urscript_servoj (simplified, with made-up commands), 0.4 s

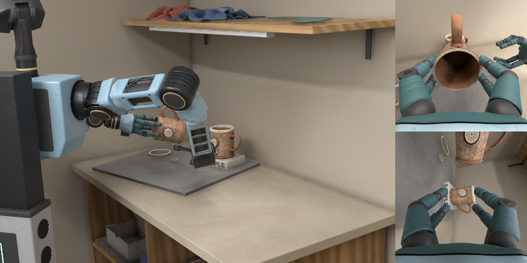R joints 51 114 -104 119 61 45 22, 392 -426 955, 93 34 -14, 20 -15 97, 45, tips 18 -30 131, 19 30 131, -19 30 131, -19 -30 131. L joints 27 -4 -51 97 29 -39 82, 466 -238 1003, 43 -87 -23, -90 -44 0, 71, tips 19 37 131, 19 -50 131, -19 -53 130, -19 40 132. Torso joints 689. Base. Camera -1383 -983 1463, 93 29 -24, 29 -96 -4
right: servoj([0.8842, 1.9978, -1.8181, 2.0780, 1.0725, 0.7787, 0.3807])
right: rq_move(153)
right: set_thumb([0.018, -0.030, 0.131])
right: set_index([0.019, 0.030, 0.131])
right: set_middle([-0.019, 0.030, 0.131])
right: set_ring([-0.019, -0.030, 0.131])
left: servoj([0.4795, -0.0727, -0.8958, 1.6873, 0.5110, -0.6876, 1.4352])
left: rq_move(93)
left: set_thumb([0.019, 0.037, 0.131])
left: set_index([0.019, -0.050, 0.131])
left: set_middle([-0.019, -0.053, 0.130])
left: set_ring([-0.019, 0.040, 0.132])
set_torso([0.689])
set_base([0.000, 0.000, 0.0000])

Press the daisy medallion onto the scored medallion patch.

right: servoj([0.8844, 1.9987, -1.8188, 2.0793, 1.0729, 0.7792, 0.3793])
right: rq_move(151)
right: set_thumb([0.018, -0.031, 0.131])
right: set_index([0.019, 0.031, 0.131])
right: set_ring([-0.019, -0.031, 0.131])
left: servoj([0.4768, -0.0701, -0.8964, 1.6906, 0.5112, -0.6807, 1.4330])
left: rq_move(127)
left: set_thumb([0.019, 0.005, 0.123])
left: set_index([0.021, 0.008, 0.113])
left: set_middle([-0.017, 0.007, 0.113])
left: set_ring([-0.018, -0.016, 0.109])
set_base([-0.005, -0.002, -0.2491])
